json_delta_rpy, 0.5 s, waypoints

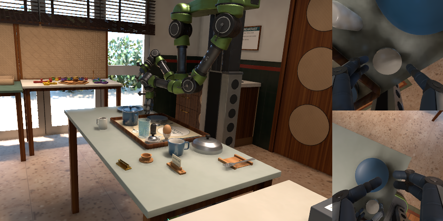R 243 -508 207, 22 -37 -90, -86 -51 0, 20, tips 0 -19 129, 12 18 130, -12 18 130. L 246 -312 32, 0 1 -100, -70 -71 0, 82, tips 0 50 146, 12 -49 147, -12 -50 147. Base. Camera 1059 1275 448, -50 -84 -23, -86 50 5

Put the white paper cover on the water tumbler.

{"right": {"position": {"x": 0.1, "y": 0.0, "z": -0.1}, "thumb": {"thumb_x": 0.0, "thumb_y": 0.5, "thumb_z": -0.1}, "index": {"index_x": 0.0, "index_y": 0.6, "index_z": 0.0}, "middle": {"middle_x": 0.0, "middle_y": 0.6, "middle_z": 0.0}}, "left": {"position": {"x": 0.6, "y": 0.3, "z": -16.2}, "rotation": {"roll": -0.1, "pitch": 0.0, "yaw": 0.0}, "grip": 0.64, "thumb": {"thumb_x": 0.0, "thumb_y": -2.4, "thumb_z": 0.0}, "index": {"index_x": 0.0, "index_y": 2.4, "index_z": 0.0}, "middle": {"middle_x": 0.0, "middle_y": 2.0, "middle_z": 0.0}}, "base": {"forward": 0.1, "left": 0.1, "turn_left": 0.0}}
